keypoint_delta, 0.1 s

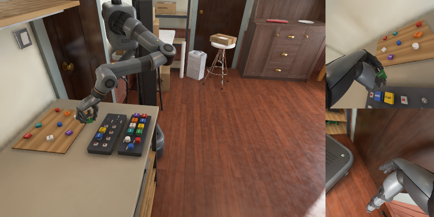R -395 900 1676, 23 97 8, -90 25 -36, 96, tips 17 -13 122, 29 106 123, 6 107 125, -18 107 121. L -339 561 705, -2 100 -2, 93 2 37, 22, tips 17 -28 123, 25 -67 125, 6 -67 124, -13 -41 57. Base. Camera 1468, 0 58 82, 100 -1 0

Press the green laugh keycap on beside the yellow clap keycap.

R500500500 L540511521485499490509500519t501489497i500506499m500506498r500498499 B500500500
